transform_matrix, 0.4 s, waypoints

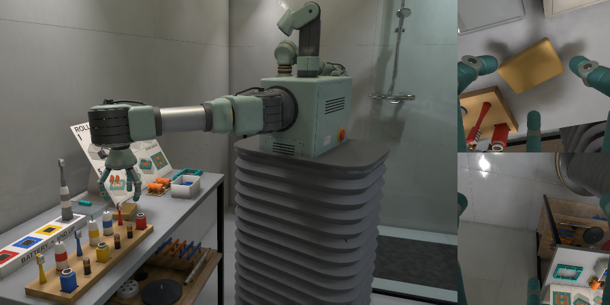R 289 -348 273, 0 0 -100, 0 100 0, 142, tips 0 -82 147, 71 41 147, -71 41 147. L 451 366 69, -1 0 -100, 57 -82 0, 86, tips 0 50 146, 44 -25 146, -44 -25 147. Base. Camera -430 970 475, 59 -77 -26, -79 -61 0
right matrix: -1.000 0.000 -0.002 0.289 0.000 1.000 -0.001 -0.348 0.002 -0.001 -1.000 0.273; gripper: 0.142; thumb: 0.000 -0.082 0.147; index: 0.071 0.041 0.147; middle: -0.071 0.041 0.147
left matrix: 0.822 0.569 -0.005 0.451 0.569 -0.822 0.001 0.366 -0.004 -0.004 -1.000 0.069; gripper: 0.086; thumb: 0.000 0.050 0.146; index: 0.044 -0.025 0.146; middle: -0.044 -0.025 0.147
base: 0.000 0.000 0.000

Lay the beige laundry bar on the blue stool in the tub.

left matrix: 0.811 0.585 0.006 0.451 0.585 -0.811 -0.005 0.363 0.002 0.008 -1.000 0.025; thumb: 0.000 0.051 0.146; middle: -0.045 -0.026 0.146
